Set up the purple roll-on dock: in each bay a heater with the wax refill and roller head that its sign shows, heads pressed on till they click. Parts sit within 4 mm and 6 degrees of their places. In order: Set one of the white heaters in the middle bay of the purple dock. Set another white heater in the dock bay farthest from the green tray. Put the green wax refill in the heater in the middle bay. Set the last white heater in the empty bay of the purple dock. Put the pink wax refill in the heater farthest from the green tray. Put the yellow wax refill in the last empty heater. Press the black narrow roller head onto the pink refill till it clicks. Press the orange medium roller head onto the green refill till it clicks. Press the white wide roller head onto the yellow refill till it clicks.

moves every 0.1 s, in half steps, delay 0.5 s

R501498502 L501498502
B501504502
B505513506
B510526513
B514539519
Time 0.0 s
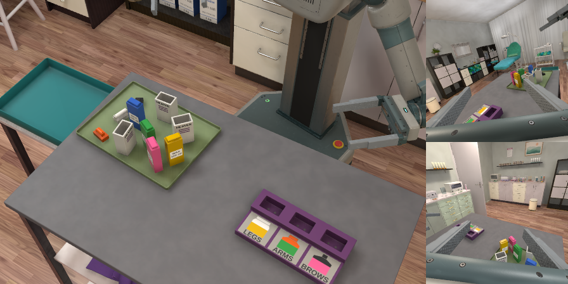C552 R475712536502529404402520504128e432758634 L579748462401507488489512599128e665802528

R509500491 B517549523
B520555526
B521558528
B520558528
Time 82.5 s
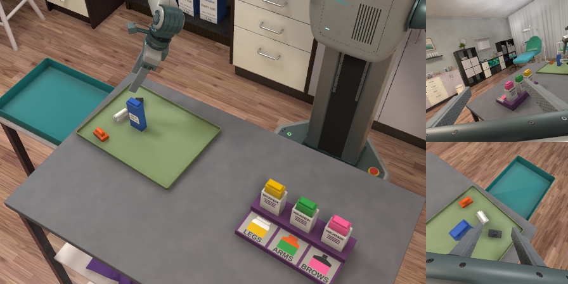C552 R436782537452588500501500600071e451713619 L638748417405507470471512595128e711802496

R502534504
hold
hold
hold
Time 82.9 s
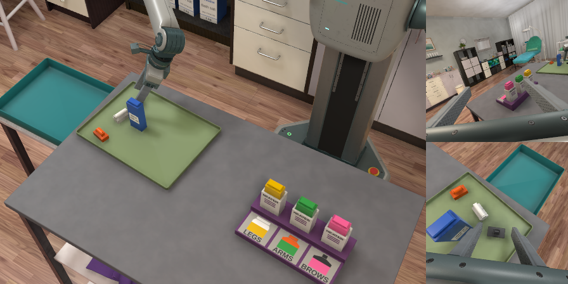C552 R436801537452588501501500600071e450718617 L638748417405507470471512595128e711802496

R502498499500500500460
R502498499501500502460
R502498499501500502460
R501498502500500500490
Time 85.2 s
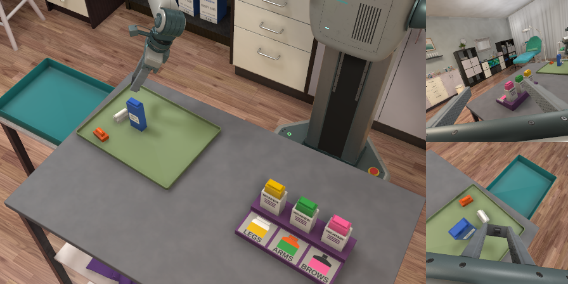C552 R437780536452588500501500600046e451713618 L638748417405507470471512595128e710802497

R610476401500476500500e508470361
R611480398500476500500e515468360
R611484398500476500500
R611486398499476498500
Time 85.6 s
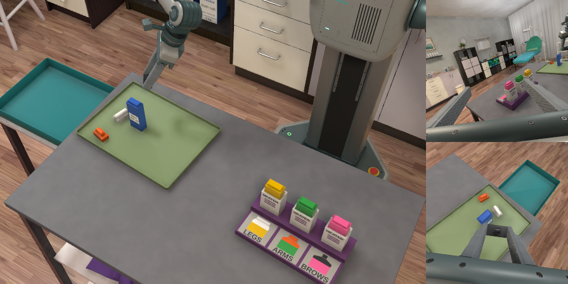C552 R450768523452588496493500600046e448707603 L638748417405507470471512595128e710802497

R611488400499476498500
R611490400499474498500e543480368
R611492400500474500500
R611492398498474501500
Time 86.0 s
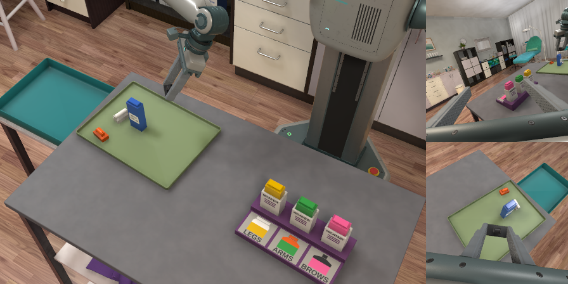C552 R467764507452587491480500598046e449702582 L638748417405507470471512595128e710802497

R612492397497476499500
R613494399497476499500
R611494400499476498500e572492387
R611496400499474498500e579494391
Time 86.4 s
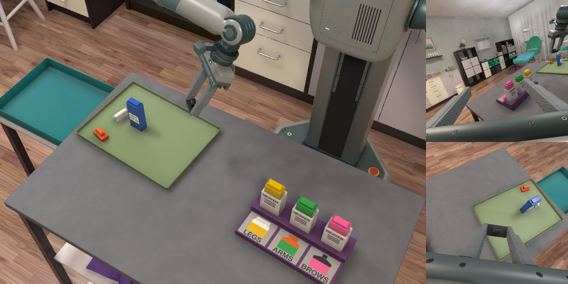C552 R485762491455588485468500595046e454699559 L638748417405507470471512595128e710802497

R611496400498474501500e578492400
R611496400497474499500
R611498400497476499500
R610498401497476499500
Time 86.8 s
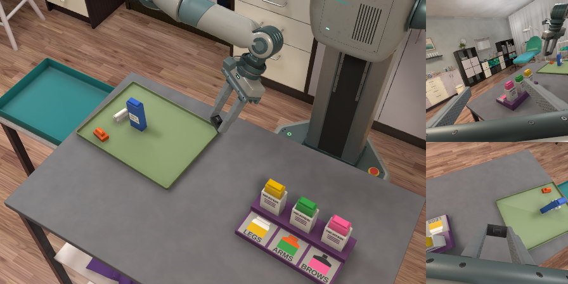C552 R505761472457588478454500589046e467696535 L638748416405507470471512595128e710802497

R610500401498476501500
R611502400498474501500
R611502400497474499500
R611504400497474499500e600510432
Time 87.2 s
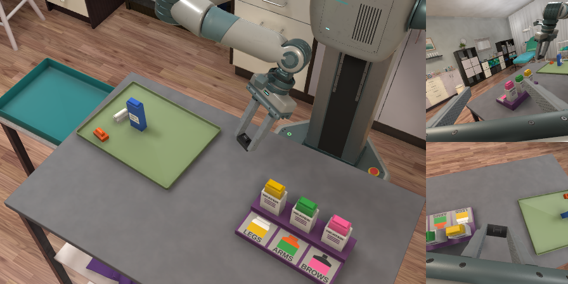C552 R521761458460588473443499582046e477695522 L638748416405507470471512595128e710802497

R610504401497476499500e603508437
R610508401497476499500
R608510401497478499500
R605518405497482499500
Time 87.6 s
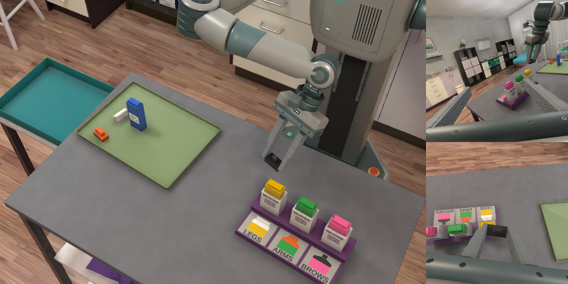C552 R538761441464588468433499574046e491696509 L638748416405507470471512595128e711802497

R596524414497486499500
R574530433
R551532453
R528524475
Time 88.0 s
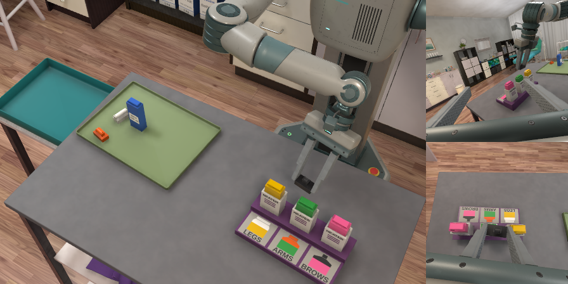C552 R556762425469588464424499565046e508698498 L638748416405507470471512595128e710802497

hold
hold
R499498503500500500500
R499498503
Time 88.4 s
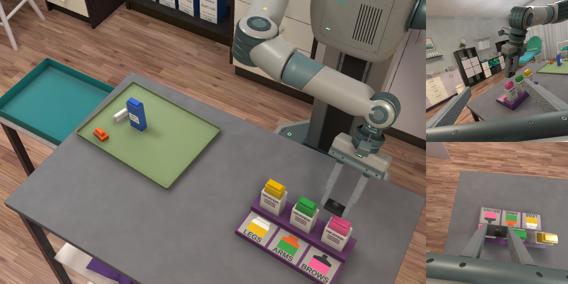C552 R574767410472588461418500558046e528703490 L638748416405507470471512595128e710802497

hold
hold
R498502505
R498508505
